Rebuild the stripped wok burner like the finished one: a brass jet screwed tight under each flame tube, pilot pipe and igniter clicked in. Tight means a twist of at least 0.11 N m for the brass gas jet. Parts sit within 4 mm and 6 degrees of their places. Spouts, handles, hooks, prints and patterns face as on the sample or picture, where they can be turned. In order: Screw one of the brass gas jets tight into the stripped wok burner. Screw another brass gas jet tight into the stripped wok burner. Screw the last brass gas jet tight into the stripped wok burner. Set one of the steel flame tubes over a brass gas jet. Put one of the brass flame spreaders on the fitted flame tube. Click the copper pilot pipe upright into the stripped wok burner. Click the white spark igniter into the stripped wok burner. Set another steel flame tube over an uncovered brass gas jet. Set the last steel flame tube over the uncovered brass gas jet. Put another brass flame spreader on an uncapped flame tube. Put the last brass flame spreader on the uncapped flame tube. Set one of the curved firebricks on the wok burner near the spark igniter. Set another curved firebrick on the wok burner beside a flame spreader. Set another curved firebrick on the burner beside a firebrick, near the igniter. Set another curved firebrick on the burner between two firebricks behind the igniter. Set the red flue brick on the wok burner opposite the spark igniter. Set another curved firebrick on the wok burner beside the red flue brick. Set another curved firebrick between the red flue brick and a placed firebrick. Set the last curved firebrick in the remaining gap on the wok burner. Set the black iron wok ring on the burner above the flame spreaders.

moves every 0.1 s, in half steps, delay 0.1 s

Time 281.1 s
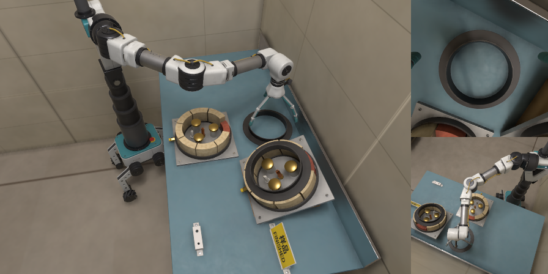C552 R566748475500600500506500400175t500376683i608562682m393562682e476665454

R496518502t500513507i489494508m511494508
R496520502t500510507i491495508m510494509
R496524502t500510507i490494508m510494508
R497522501t500512508i489493508m510494508
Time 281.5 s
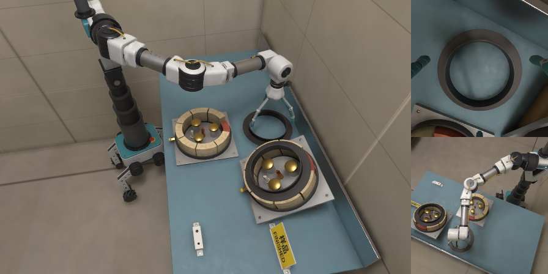C552 R566752475499600500506500400175t500391692i595555691m405555692e476667455

R497522501t500513507i488493507m511493506
R496522502t500513504i490494504m510494504
R496524502t500512501i491495502m510494502
R496524502t500512500i491495501m510495501
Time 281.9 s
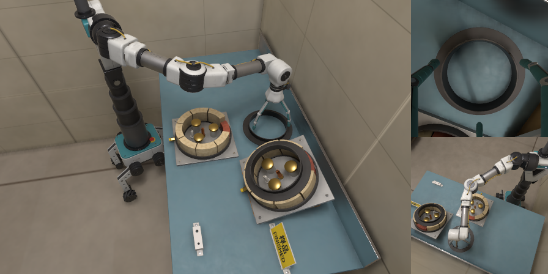C552 R566756475499600500506500400175t500405700i583548699m417547699e476668456

R496526502t500501500i498499500m502499500
R495528501t500512502i482490503m517490503
R495532501499500497500t500502500i499499500m501499500
R497534501t500503499i498499499m502499499
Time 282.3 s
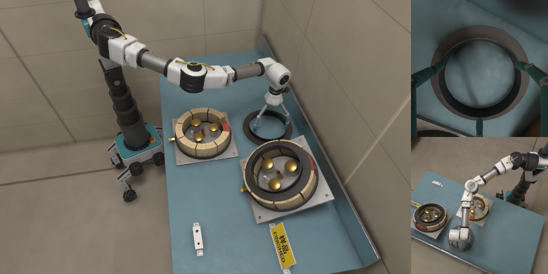C552 R566761475499600500506500400157t500415700i573542700m427542700e477670457

R496534500t500508501i490494501m510495501e508514517
R497530501t500518502i476486502m523487502
R496520502t500507502i488493503m511493503
Rt500481498i517510498m482510498
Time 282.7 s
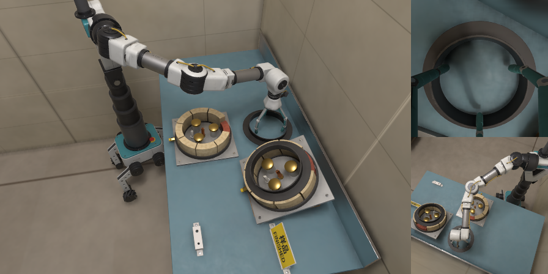C552 R566768475500600500506500400115t500432702i554531702m446531703e477672458

R495502501t500465494i537521493m464521493
Rt500471493i531518492m469518492
Ri517510494
Rt500481494i519512493m481512493
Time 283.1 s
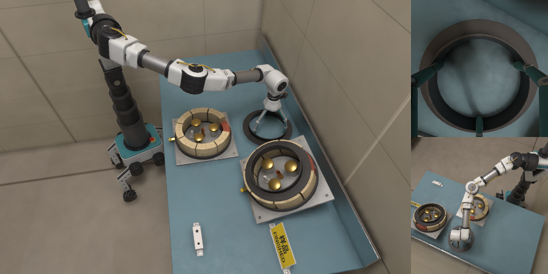C552 R566769475501600500506500400160t500411700i574542701m426542701e477673458

Rt500478492i522514491m478514491
Rt500476491i525516490m474516489
Rt500473489i528518487m471518487
Rt500471488i531520486m468520485
Rt500468486i533522483m465522483
Rt500466485i536524481m462524481
Ri539526479m460525479
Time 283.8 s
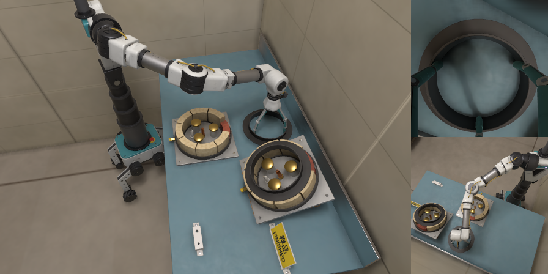C552 R566769475501600499507499400160t500410700i575541702m426542702e477673458

Ri542528477m457527476
Ri544530474m454529473
Ri546531472m452530471
Ri548532470m451530470
hold
Rm451530470
hold
hold
hold
Ri547532470
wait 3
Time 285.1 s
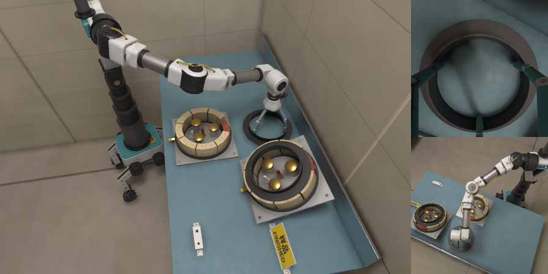C552 R566769475501600500507500400161t500411701i575543702m426543702e477673458

R496494500i547532470
R497488501
R497482501
R497474501
R496466502i547533470
R495460504
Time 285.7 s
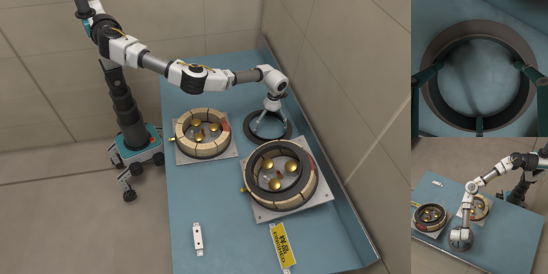C552 R566769475500600500507500400161t500412701i574543702m426543702e476672458

R493466503
hold
hold
Rm451529470
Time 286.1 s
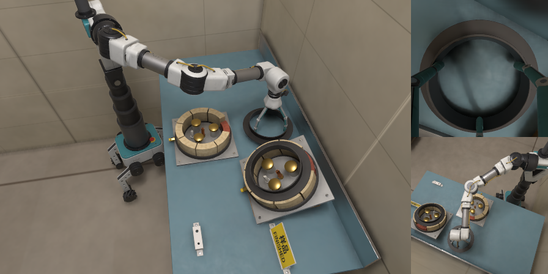C552 R566765475500600500507500400161t500412701i574543702m426543702e476671456

hold
Ri548532469
Ri548531469
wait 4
R495486501
R495482501i548531470
R495476501
R496464502
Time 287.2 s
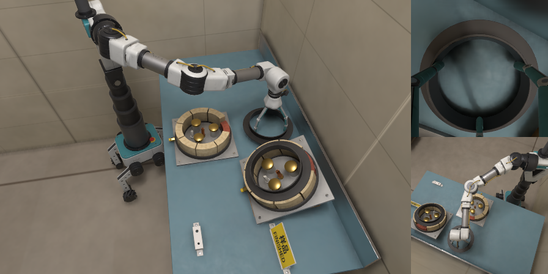C552 R566764475500600500507500400160t500412701i574543701m426543702e476671456

R496454502
R493440503
R489428503
R481416500500502500500
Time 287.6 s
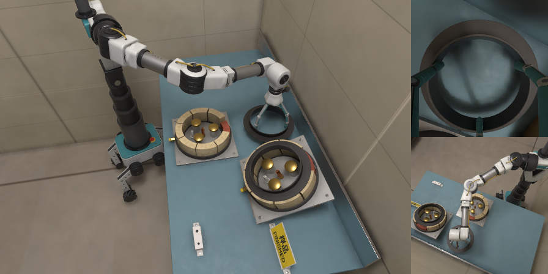C552 R566757475500600500507500400160t500412701i574543701m426543702e475668454

R471410498
R452414494e474470454
R434424493e461472441
R417444489e450480432
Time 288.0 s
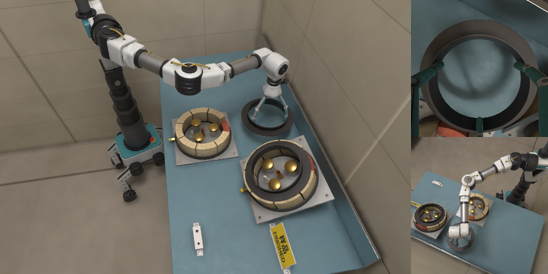C552 R560745474501600500506500400161t500412701i574543701m426543702e470663446

R410460490e444486431
R405478487e443488432
R404484488
R402488487
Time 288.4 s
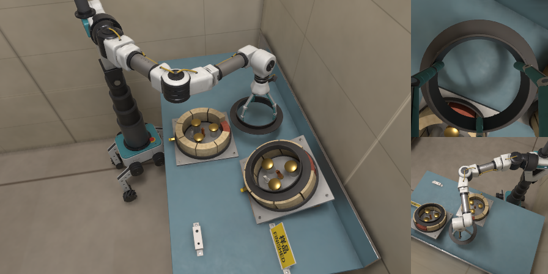C552 R545741472501600499506499400161t500412701i574543701m426543702e460660433

R401486489502502501500
R401488486
R402488487
R402490487i548530470
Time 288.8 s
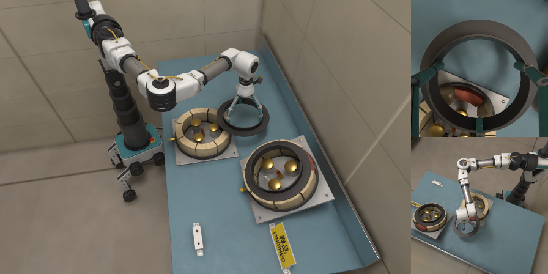C552 R530741470501600500505500400161t500412701i574543701m426543702e450660425

R404488488
R404488488
R404488488
R402490487499502502500
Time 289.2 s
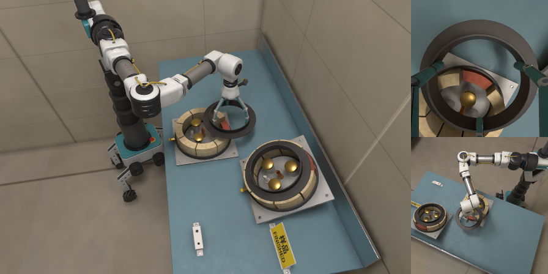C552 R514741467501600500505500400160t500412701i574543701m426543702e438659417

R402490487
R402490487
R406492489m450528470
R415498490
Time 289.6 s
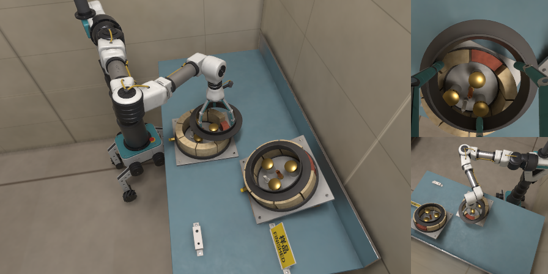C552 R498741465501600500504500400160t500412701i574543701m426543702e425657411

R425502492
R441506492i549530470
R456510494m451529470
R473510498
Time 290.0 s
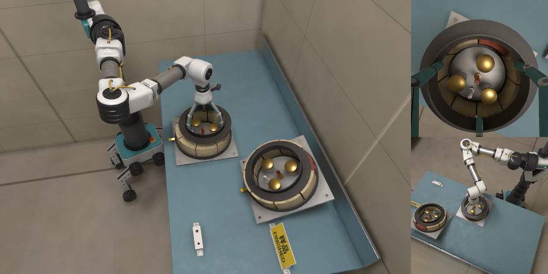C552 R486743463501600500504500400160t500412701i574543701m426543702e414654408

R486506501
R495500501
R496494502
hold
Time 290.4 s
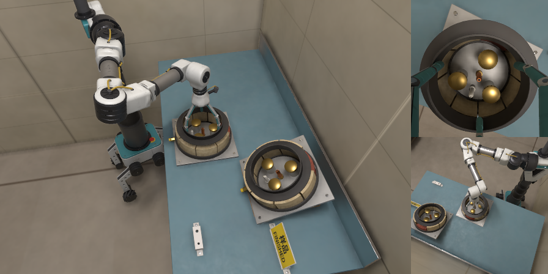C552 R483746463500600500504500400160t500412701i574543701m426543702e412654407

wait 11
R495496501501500498500
R495504501
R493510500
R496512500
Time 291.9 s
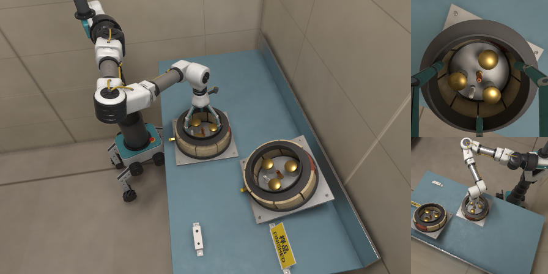C552 R483747463501600500504500400160t500412701i574543701m426543702e412654407

R497512501m450528470
R496508502
R496502502
hold
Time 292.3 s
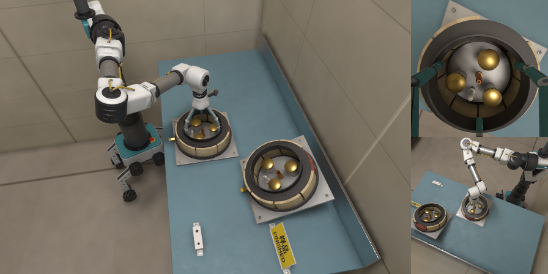C552 R483750463501600500504500400160t500412701i574543701m426543702e413653407

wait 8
Ri549529470
hold
hold
hold
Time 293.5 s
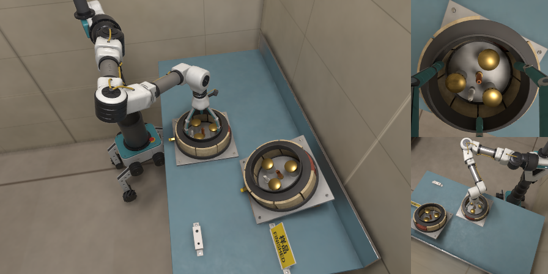C552 R483750463501600500504500400160t500412701i574543701m426543701e413653407

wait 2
Rt500485494i516509494m484509493
Rt500485495i515509495m485509494
Rt500487496i513508496m487508495
Rt500490498i511506498m489506497
Rt500492499i510506498m490506498
Ri509506498
hold
